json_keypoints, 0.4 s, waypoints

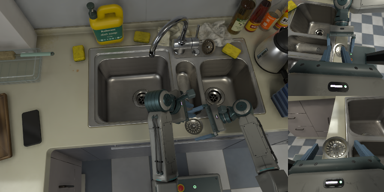R 444 40 842, -11 86 -50, 99 12 0, 110. L 471 72 968, 3 -67 -75, -100 -5 0, 30. Camera 216 277 1798, 37 -3 -93, -8 -100 0
{"right": {"points": [456.6, -63.4, 902.0, 379.4, 31.9, 842.2, 508.4, 47.9, 842.4]}, "left": {"points": [467.4, 152.2, 1057.0, 446.3, 71.0, 967.5, 496.4, 73.5, 967.5]}}

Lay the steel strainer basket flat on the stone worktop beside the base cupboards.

{"right": {"points": [456.7, -62.6, 901.9, 404.3, 35.7, 842.1, 483.4, 45.5, 842.1]}, "left": {"points": [467.5, 152.6, 1056.9, 446.3, 71.4, 967.5, 496.4, 73.9, 967.4]}}
